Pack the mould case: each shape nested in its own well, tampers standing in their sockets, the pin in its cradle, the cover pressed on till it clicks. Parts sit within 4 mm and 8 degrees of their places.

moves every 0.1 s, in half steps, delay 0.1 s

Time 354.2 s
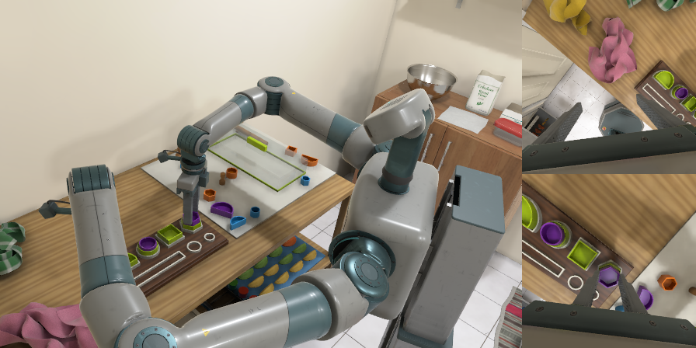C535 R473743530500600500522500597045e529667594 L440704423501600500488500599128e478652349

R503510503
hold
hold
R503500500
hold
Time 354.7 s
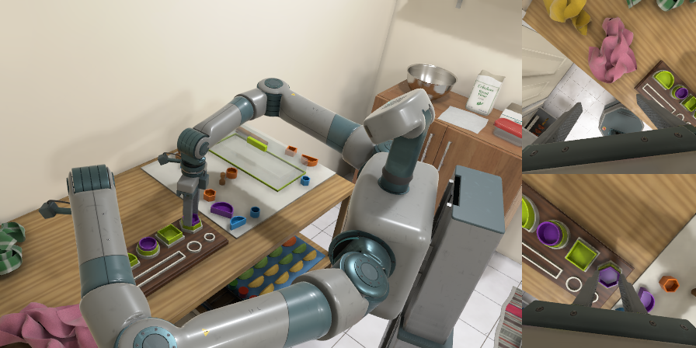C535 R473744530500600500522500597045e529668594 L440704423501600500488500599128e478652349

hold
R503500500500500500510
R503500500500500500509
hold
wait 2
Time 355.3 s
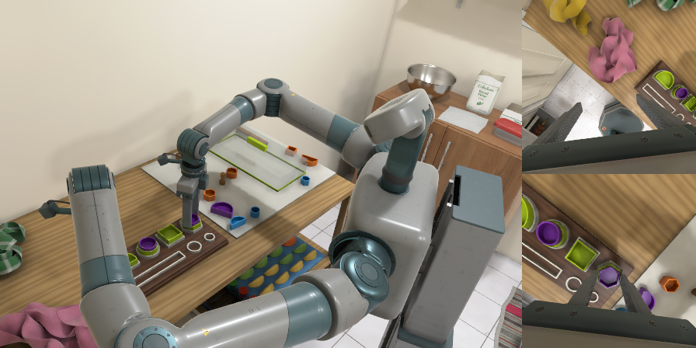C535 R473745530500600500522500597054e529668594 L440704423501600500488500599128e478652349

hold
hold
hold
R503498503
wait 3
R503476503
R503456509
R501444530500502500500
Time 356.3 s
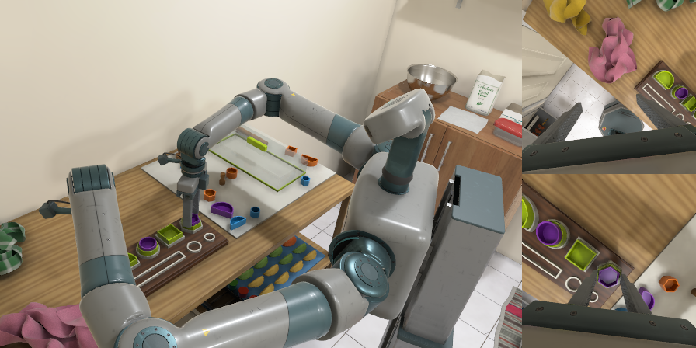C535 R474744530500600500522500597054e529668594 L440704423501600500488500599128e478652349

R498450557500506500503
R493460589500512500500
R491468613500516500500e547488544
R490474626500518500500e551490545
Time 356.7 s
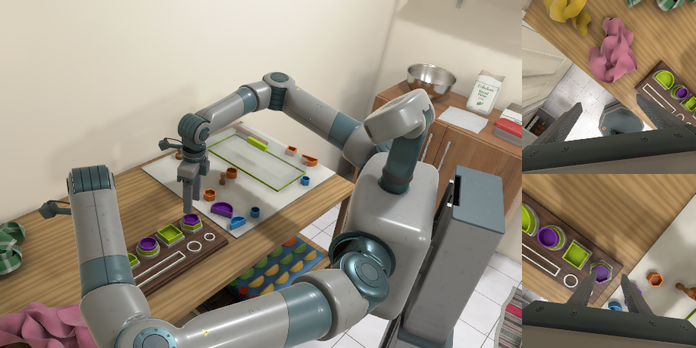C535 R473736538500600500525500597057e533664598 L440704423501600500488500599128e478652349

R489480631500518500500e553492544
R491484633500518500500e547500538
R491488633501518501500e547498535
R491490633501518501500
